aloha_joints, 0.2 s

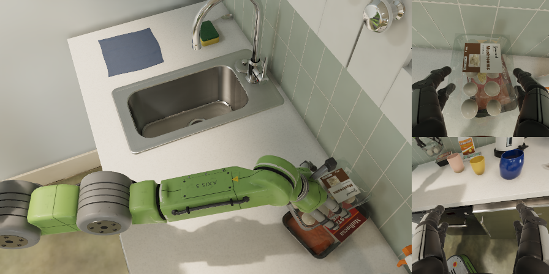R joints 8 -21 68 68 80 -101 82, 578 -74 89, 47 69 -55, 72 -66 -21, 126, tips 18 -74 147, 18 74 147, -18 74 147, -18 -74 147. L joints 28 60 21 20 8 -78 134, 734 614 132, 41 47 -78, 75 -66 0, 113, tips 18 68 147, 18 -61 147, -18 -58 147, -18 75 145. Torso joints 699. Camera 670 166 936, -25 51 -82, 92 40 -4
[0.497, 1.054, 0.373, 0.353, 0.141, -1.356, 2.333, 0.90, 0.018, 0.068, 0.147, 0.018, -0.061, 0.147, -0.018, -0.058, 0.147, -0.018, 0.075, 0.145, 0.136, -0.367, 1.186, 1.195, 1.398, -1.762, 1.423, 1.00, 0.018, -0.074, 0.147, 0.018, 0.074, 0.147, -0.018, 0.074, 0.147, -0.018, -0.074, 0.147, 0.699]

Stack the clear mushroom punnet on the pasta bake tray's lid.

[0.470, 1.220, 0.169, 0.286, 0.068, -1.228, 2.347, 0.78, 0.018, 0.055, 0.150, 0.018, -0.043, 0.149, -0.018, -0.044, 0.149, -0.018, 0.065, 0.149, 0.137, -0.369, 1.188, 1.197, 1.399, -1.763, 1.423, 1.00, 0.018, -0.074, 0.147, 0.018, 0.074, 0.147, -0.018, 0.074, 0.147, -0.018, -0.074, 0.147, 0.699]
